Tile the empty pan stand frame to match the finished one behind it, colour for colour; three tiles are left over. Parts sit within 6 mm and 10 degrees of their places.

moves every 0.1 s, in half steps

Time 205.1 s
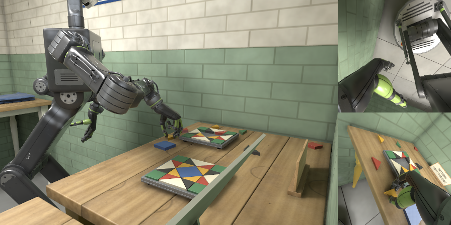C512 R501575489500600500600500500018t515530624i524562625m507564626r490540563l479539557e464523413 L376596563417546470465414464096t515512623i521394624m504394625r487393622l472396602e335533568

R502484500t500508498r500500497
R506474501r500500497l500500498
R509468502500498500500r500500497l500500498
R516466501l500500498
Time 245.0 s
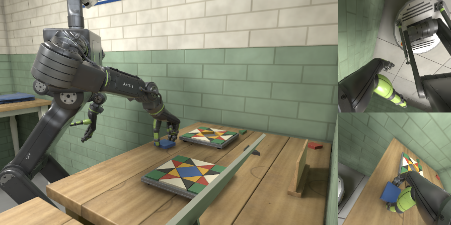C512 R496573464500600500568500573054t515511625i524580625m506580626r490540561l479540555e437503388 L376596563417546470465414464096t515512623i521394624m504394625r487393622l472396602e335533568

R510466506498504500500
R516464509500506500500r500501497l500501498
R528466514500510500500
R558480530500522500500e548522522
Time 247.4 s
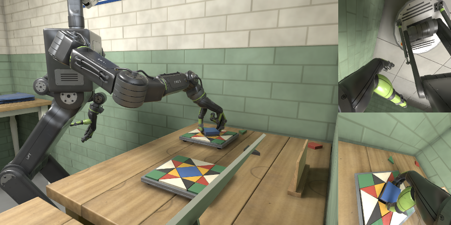C512 R542568486500600500598500518054t515511625i524580625m506580626r490543556l478542551e472520420 L376596563417546470465414464096t515512623i521394624m504394625r487393622l472396602e335533568

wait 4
R500498500
R500500500
hold
R500500500
R500504500
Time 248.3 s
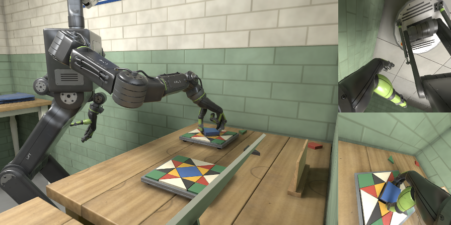C512 R542568486500600500598500517054t515511625i524580625m506580626r490543556l478542551e472520420 L376596563417546470465414464096t515512623i521394624m504394625r487393622l472396602e335533568

R500508500
R500506502e502496500
R500502502
hold
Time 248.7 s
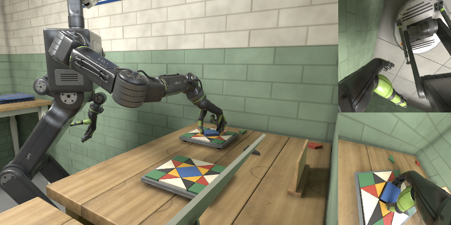C512 R542570486500600500598500518054t515511625i524580625m506580626r490543556l478542551e472520420 L376596563417546470465414464096t515512623i521394624m504394625r487393622l472396602e335533568

R498500498t500509499i500495500m500495499
Rt500503500i500498500m500498500
Rt500499500i500501500m500501500
Rt500497500i500504500m500503500
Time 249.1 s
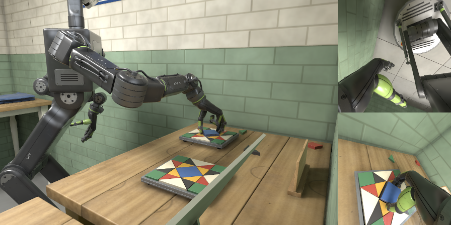C512 R542570486500600500598500517056t515510625i524580625m506580626r490543556l478542551e472520420 L376596563417546470465414464096t515512623i521394624m504394625r487393622l472396602e335533568

R500498502t500496500i500505500m500505500
hold
Rt500499500i500503500m500504500r500499502l500499501
Rr500498506l501498506
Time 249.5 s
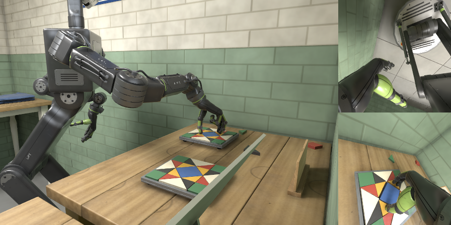C512 R542570486500600500598500517064t515506625i524585625m506585626r490543556l478542551e472520420 L376596563417546470465414464096t515512623i521394624m504394625r487393622l472396602e335533568

Rr500498504l500498504
Ri499501500r500497504
Rr500498504l501499503
Rl501499503
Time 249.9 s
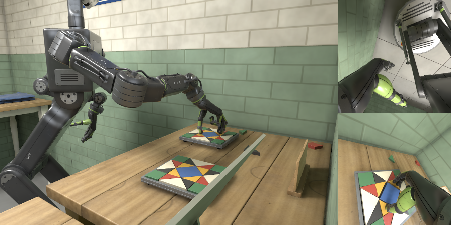C512 R542570486500600500598500517065t515507625i524586625m506586626r490539562l478539556e472520420 L376596563417546470465414464096t515512623i521394624m504394625r487393622l472396602e335533568

hold
Rr500501502l500500502
hold
hold
R500490500
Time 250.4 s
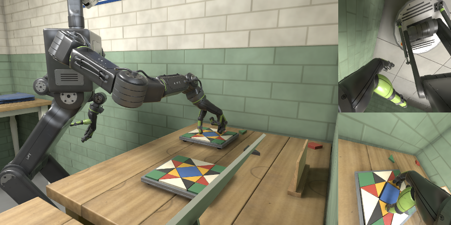C512 R542570486500600500598500517065t515507625i523586625m506586626r490540566l478539559e472520420 L376596563417546470465414464096t515512623i521394624m504394625r487393622l472396602e335533568

R500482502t500494500i500506500m500506500
R497474503t500482499i500518499m500518500
R493466506t500482499i500518499m500519500
R490458508t500488498
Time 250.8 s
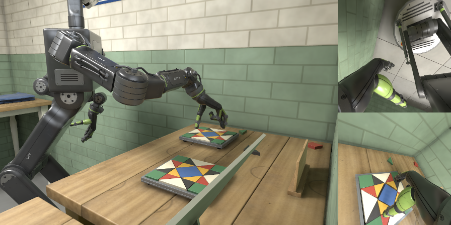C512 R541565486500600500598500517095t515492624i524603625m506602626r490540566l478539559e472518419 L376596563417546470465414464096t515512623i521394624m504394625r487393622l472396602e335533568

R481452516
R460450533
R439450550
R427450559
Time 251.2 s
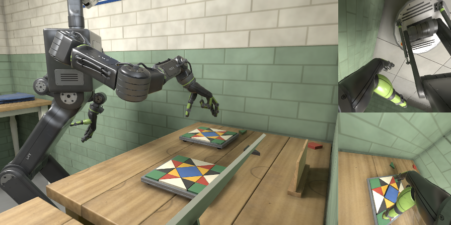C512 R531553495500600500598500517096t515488623i523606624m506606626r490540566l478539559e474516420 L376596563417546470465414464096t515512623i521394624m504394625r487393622l472396602e335533568

R424452564e523488530
R426458563
R427466561
R439480550
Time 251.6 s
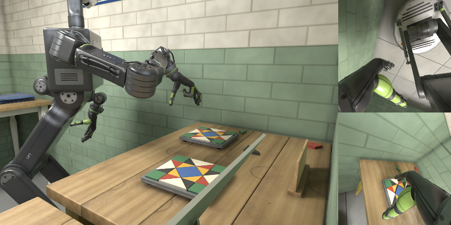C512 R515544508500600500598500517096t515488623i523606624m506606626r490540566l478539559e479514428 L376596563417546470465414464096t515512623i521394624m504394625r487393622l472396602e335533568

R455494536
R472500522
R486500511
R495500505
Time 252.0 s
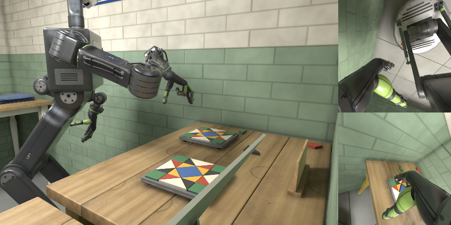C512 R509544512500600500599500517096t515488623i523606624m506606626r490540566l478539559e481515433 L376596563417546470465414464096t515512623i521394624m504394625r487393622l472396602e335533568

hold
hold
hold
hold
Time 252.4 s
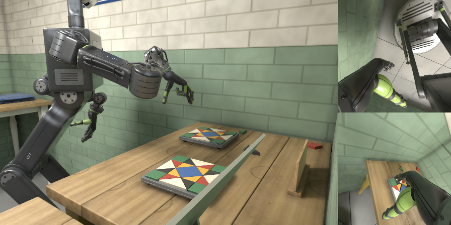C512 R509544513500600500598500517096t515488623i523606624m506606626r490540566l478539559e482515434 L376596563417546470465414464096t515512623i521394624m504394625r487393622l472396602e335533568

hold
hold
hold
hold
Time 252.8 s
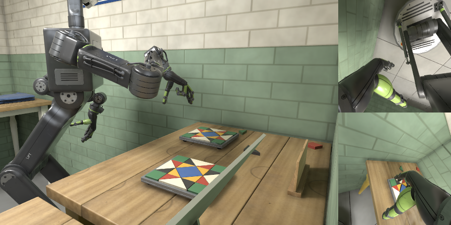C512 R509544513500600500598500517096t515488623i523606624m506606626r490540566l478539559e482515434 L376596563417546470465414464096t515512623i521394624m504394625r487393622l472396602e335533568

done
